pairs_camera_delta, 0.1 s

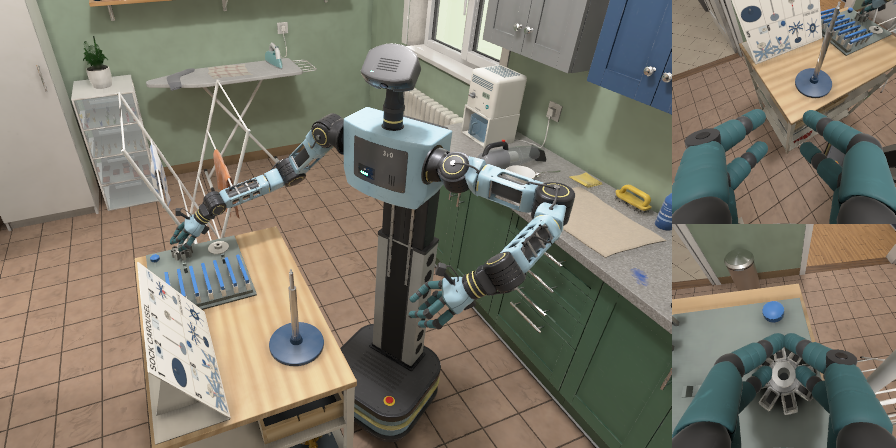R -593 71 1815, -70 66 26, -22 -56 80, 0, tips 19 -5 131, 19 7 131, -19 19 131, -19 -19 131. L 196 205 1147, -75 46 47, 16 -56 81, 34, tips 18 25 131, 19 -25 131, -19 -25 131, -19 25 131. Base. Camera 1155, -1 -82 -57

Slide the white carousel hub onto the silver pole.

R: position x=+0 y=-13 z=-9 thumb thumb_x=+0 thumb_y=+4 thumb_z=-2 index index_x=+0 index_y=-6 index_z=-3 middle middle_x=+0 middle_y=-4 middle_z=-1 ring ring_x=+0 ring_y=+4 ring_z=-1 | L: position x=+0 y=+0 z=+0 grip=+1 index index_x=+0 index_y=+0 index_z=+0 middle middle_x=+0 middle_y=+0 middle_z=+0 ring ring_x=+0 ring_y=+0 ring_z=+0
